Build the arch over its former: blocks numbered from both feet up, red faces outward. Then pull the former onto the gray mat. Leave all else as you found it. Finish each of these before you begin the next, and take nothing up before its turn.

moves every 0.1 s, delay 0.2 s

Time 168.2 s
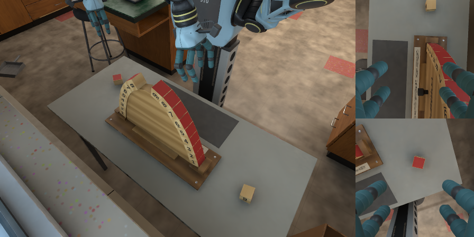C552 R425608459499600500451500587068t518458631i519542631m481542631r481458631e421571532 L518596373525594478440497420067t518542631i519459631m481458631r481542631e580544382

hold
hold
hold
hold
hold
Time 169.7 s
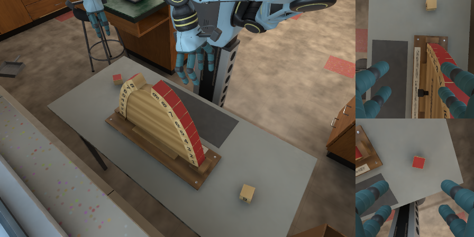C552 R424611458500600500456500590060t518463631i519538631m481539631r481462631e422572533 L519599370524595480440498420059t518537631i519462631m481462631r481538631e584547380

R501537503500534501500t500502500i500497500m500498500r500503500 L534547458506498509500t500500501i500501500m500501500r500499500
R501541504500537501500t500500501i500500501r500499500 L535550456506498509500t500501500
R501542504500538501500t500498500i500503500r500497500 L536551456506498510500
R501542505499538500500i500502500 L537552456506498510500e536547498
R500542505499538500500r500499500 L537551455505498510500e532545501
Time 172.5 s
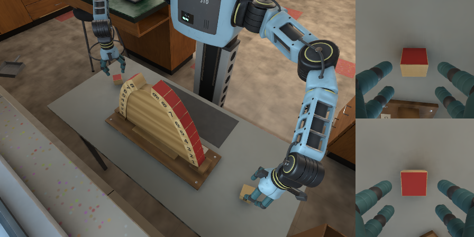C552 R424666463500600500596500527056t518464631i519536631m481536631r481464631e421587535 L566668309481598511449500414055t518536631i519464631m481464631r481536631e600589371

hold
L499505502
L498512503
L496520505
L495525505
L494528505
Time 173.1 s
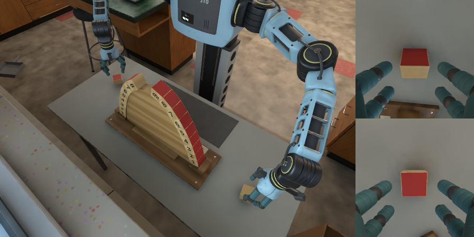C552 R423666463500600500596500527056t518464631i519536631m481536631r481464631e421587535 L565672310481598511449500414055t518536631i519464631m481464631r481536631e600590371

L495527504
L497522504
L499517502t500494500i500506500m500506500r500494500
L500510502t500488500i500512500m500512500r500488500
L500505501t500488500i500512500m500512500r500488500
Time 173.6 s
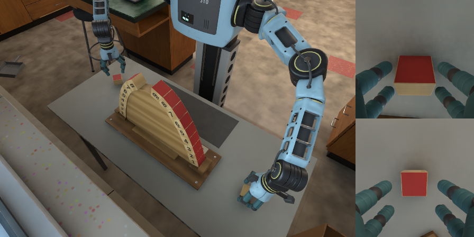C552 R423667463500600500596500527056t518464631i519536631m481536631r481464631e421587535 L563682311481598511449501414054t518535631i519465631m481465631r481535631e596595370

Lt500488500i500512500m500512500r500488500
Lt500499500i500504499m500504499r500498500
L500501501500501501500t500496498i500510497m500509497r500493498
Lt500492497i500515495m500514495r500488496
Li500515496m500515496r500486496
L501500501500500500500m500514497
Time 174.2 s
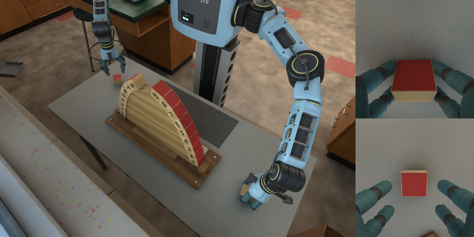C552 R423667463500600500596500527056t518464631i519536631m481536631r481464631e421587535 L563683311481598511449500414041t518528631i519471631m481472631r481529631e595596370

L501495501
L501485501
L500469501
L499453502500502500500
L494442507499509502500
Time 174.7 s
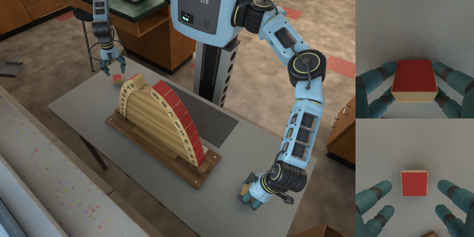C552 R423667463500600500596500527056t518464631i519536631m481536631r481464631e421587535 L563680311481598511449500414040t518528631i519472631m481472631r481528631e597594370

L485435513498519505500
L477432519497530509500
L472431523497538511500
L468432525496543512500
L467432527495544513500e504483504
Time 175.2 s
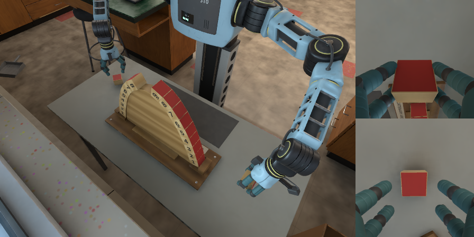C552 R424667463500600500596500527056t518464631i519536631m481536631r481464631e421587535 L557654316477596514427492432040t518528631i519472631m481472631r481528631e606585374

L466432527493545515500
L466432528493544516500
L466432528492544516500
L466432528491544517500
L466432528491543517500
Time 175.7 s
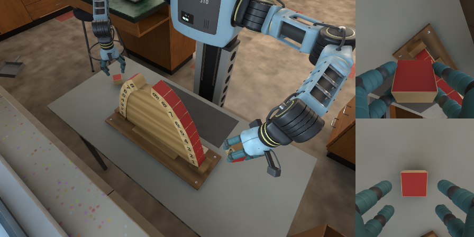C552 R423667463500600500596500527056t518464631i519536631m481536631r481464631e421587535 L543626327469593521405470489040t518528631i519472631m481472631r481528631e608579375

L466432527490543518500
L466434528489542519500
L465436529488542520500e480481496
L463443530488541521500e480482497
L460452532487540521500
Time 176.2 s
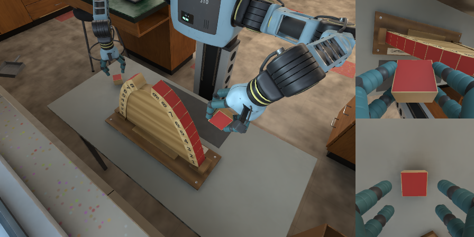C552 R423667463500600500596500527056t518464631i519536631m481536631r481464631e421587535 L528598338461587528428452550040t518528631i519472631m481472631r481528631e602572374

L457466535486539522500
L453479538485539522500
L450492540485538523500
L446504543484537524500
L443513545484536524500e481508494
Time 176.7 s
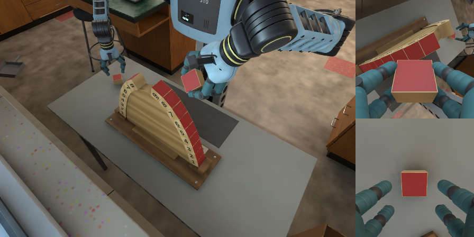C552 R423667463500600500596500527056t518464631i519536631m481536631r481464631e421587535 L509585352454581536484453587040t518528631i519472631m481472631r481528631e594569372

L442519546483536525500e477509493
L442523546482535525500e474511493
L443525545482533526500e473514493
L452530539484528524500
L468536527488522519500
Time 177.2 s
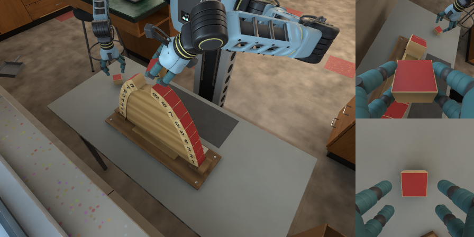C552 R423667463500600500596500527056t518464631i519536631m481536631r481464631e421587535 L485592371447574542544481588040t518528631i519472631m481472631r481528631e584572369

L485538514492514513500
L498535503
L504526498
hold
hold
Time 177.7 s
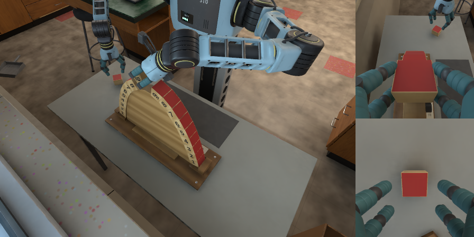C552 R423667463500600500596500527056t518464631i519536631m481536631r481464631e421587535 L476606377444569545563500578040t518528631i519472631m481472631r481528631e582580368

hold
hold
hold
hold
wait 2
L502500500
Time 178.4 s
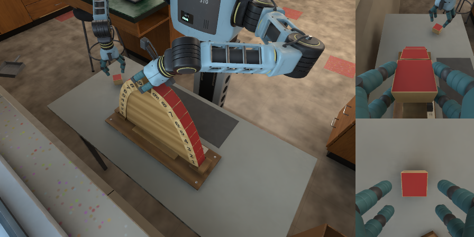C552 R423667463500600500596500527056t518464631i519536631m481536631r481464631e421587535 L477607377444569545563500578040t518528631i519472631m481472631r481528631e582580367

hold
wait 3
R500507501 L500504502
R500515500 L499509504
R500525500 L497511505
R501530500 L496509505
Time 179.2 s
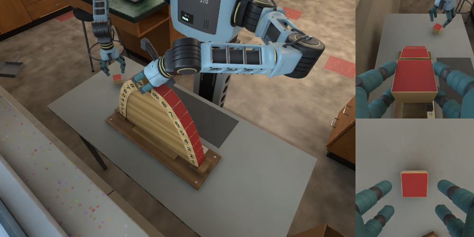C552 R423669463500600500596500527056t518464631i519536631m481536631r481464631e421587534 L477608377444569545563500578040t518528631i519472631m481472631r481528631e582581367

R501529501e497508490 L496506504
R501523501t500506500i500494500m500494500r500506500e498508493 Lt500494499i500510498m500510498r500490498
R501514501t500512500i500488500m500488500r500512500 Lt500498499i500503499m500503499r500496499
R501507500t500512500i500488500m500488500r500512500 L500500502t500501500i500499500m500499500r500501500
Rt500512500i500488500m500487500r500512500 L501500501t500503500i500497500m500497500r500503500
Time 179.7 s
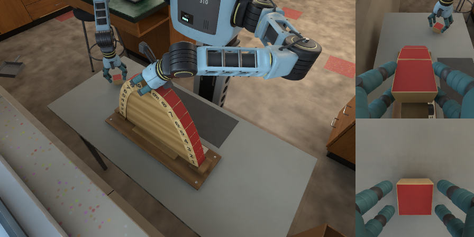C552 R423679463500600500596500527047t518469631i519532631m481532631r481468631e419590531 L475611378444569545563500578041t518528631i519471631m481472631r481528631e581582367

Rt500501500i500497500m500496499r500502500 Lt500505500i500495500m500495500r500505500
Rt500504498i500492498m500491497r500507498 Lt500514500i500486500m500486500r500514500
Rt500508497i500486496m500486495r500512496 Lt500512500i500489500m500488500r500512500
Rr500514496 Lt500508500m500492500r500508500
hold
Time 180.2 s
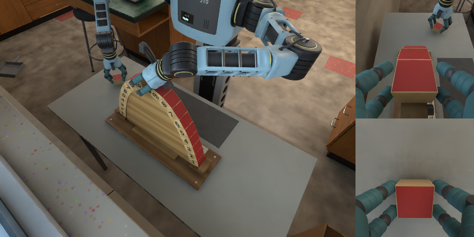C552 R423680463500600500596500527041t518472631i519529631m481528631r481471631e419590530 L475611379444569545563500578063t518540631i519461631m481461631r481539631e581582367

R501495501 L503496499i500499500
R501486501 L508490495
R501472500 L517481488
R501457500 L526473481499499498500e515488503
R503444498500501500500 L536469473499497494500
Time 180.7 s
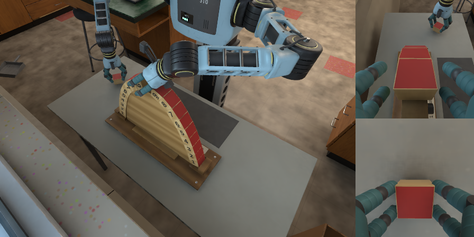C552 R423676463500600500596500527040t518472631i519529631m481528631r481472631e420589532 L477609377443569545563500578068t518542631i519458631m481458631r481541631e583581367

R506435496 L544469467498494488500
R508432494500502500500 L552476464497490481500t500488500i500512500m500512500r500488500
R509434492500503500500 L559488466495486476500
R508444492 L562505474494483473500t500488500i500512500m500512500r500488500
R507457493501502499500 L563522486492482473500t500499500i500502500m500502500r500498500
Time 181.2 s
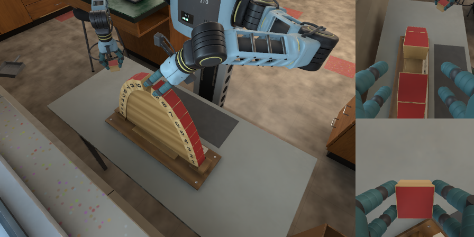C552 R425651461499600499597501525040t518472631i519529631m481528631r481472631e422586537 L495598364452580538554492584053t518534631i519465631m481465631r481534631e591575369

R505472496 L560536497492482474500t500495500i500507499m500507499r500493499e532500510
R503485498 L557545505491482476500i500505500m500505500r500495500
L554550509491482477500
L552553512490483478500i500503500m500504500r500496500
L549551513490484480500t500494499i500509498m500509498r500491498
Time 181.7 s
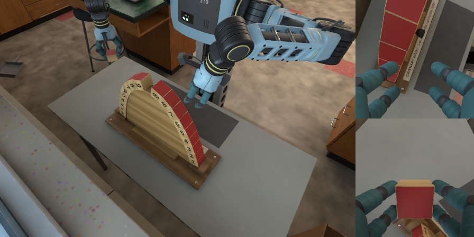C552 R427639459500600500597500523040t518472631i519528631m481528631r481472631e421583535 L520613361476595518526489596037t518527631i519473631m481474631r481526631e605576374

L545547512490485483500t500498499i500503499m500503499r500497499
L537538510491487486500t500500501i500499500m500499500r500502500
L528529508493490490500t500502501m500496501
L518518506496494493500i500497501
L510509503
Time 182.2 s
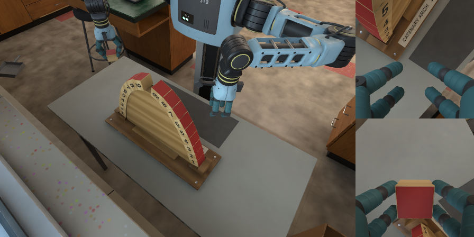C552 R427639459500600500597500523040t518472631i519528631m481528631r481472631e421583535 L538631364497600502504498600032t518525631i519476630m481477631r481524631e615582379

hold
hold
L501500501
hold
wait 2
B499499503
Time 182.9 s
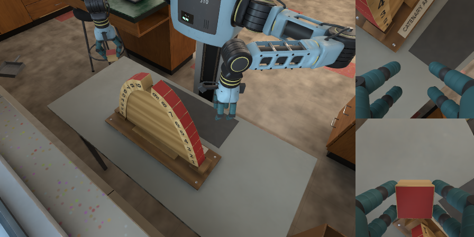C552 R427639459500600500597500523040t518472631i519528631m481528631r481472631e421583535 L541634365500600500501500600034t518525631i519475631m481475631r481525631e616583379

B497497510
B494495522
B491492534
B488488545
B485485554
B482483562
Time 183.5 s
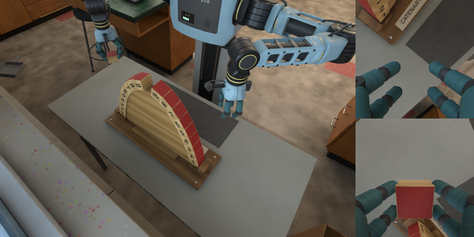C552 R429639454500600500595500531040t518472631i519528631m481528631r481472631e416583528 L550634369500600500494500600034t518525631i519475631m481475631r481525631e625583392

B481482569
B480480575
B479479578
B479478580
B479479580
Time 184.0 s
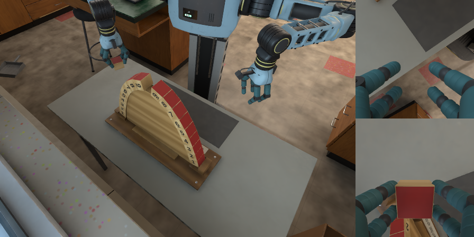C552 R438639441500600500585500553040t518472631i519528631m481528631r481472631e407583509 L576634388500600500469500595034t518525631i519475631m481475631r481525631e644583431

B479479578
B480480573
B482482568
B484484561
B485486552
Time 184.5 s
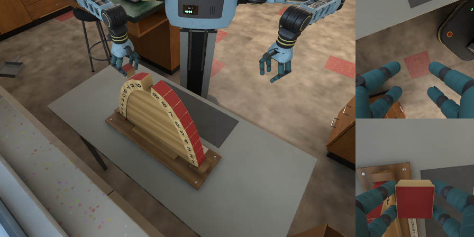C552 R452639429500600500566500575040t518472631i519528631m481528631r481472631e403583485 L599634417500600500444500583034t518525631i519475631m481475631r481525631e653583476

B488489542
B491492531
B495495520
hold
hold
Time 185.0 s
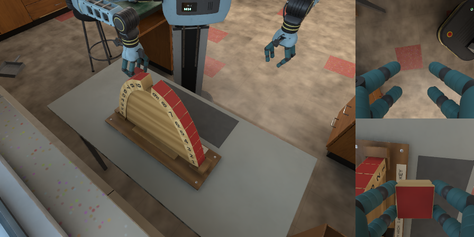C552 R461639424500600500553500585040t518472631i519528631m481528631r481472631e404583473 L608634437500600500431500572034t518525631i519475631m481475631r481525631e652583500

hold
hold
hold
hold
hold
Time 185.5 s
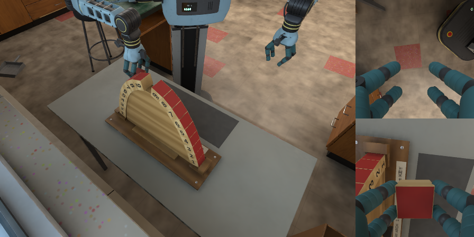C552 R462639423500600500553500585040t518472631i519529631m481528631r481472631e404583473 L609634437500600500431500572034t518525631i519475631m481475631r481525631e652583500

hold
R502491497
R503482493500501500500
R506467486
R508456480500502500500
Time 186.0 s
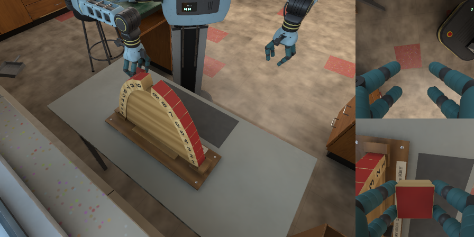C552 R463637422500600500553500585040t518472631i519528631m481528631r481472631e405582472 L609634437500600500431500572034t518525631i519475631m481475631r481525631e652583500

R511445474500503500500i500486496m500487498
R512439471
R513435470499503500500e524470473
R513433470499503500500e528468473
R514434467499503500500
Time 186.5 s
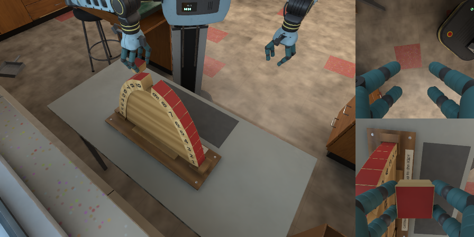C552 R467615411500600501556499583040t518472631i519528631m481528631r481472631e411574462 L609634437500600500431500572034t518525631i519475631m481475631r481525631e652583500

R516438463499503500500
R519447455499503500500
R522458448499503501500e556469469
R525474441499504501500e563475469
R525490439
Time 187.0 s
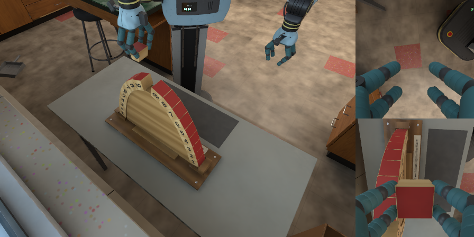C552 R474591394500600501559499581040t518472631i519528631m481528631r481472631e428561450 L609634437500600500431500572034t518525631i519475631m481475631r481525631e652583500

R522507446498503501500
R516521458
R509526475
R503524489498501500500
R500517497
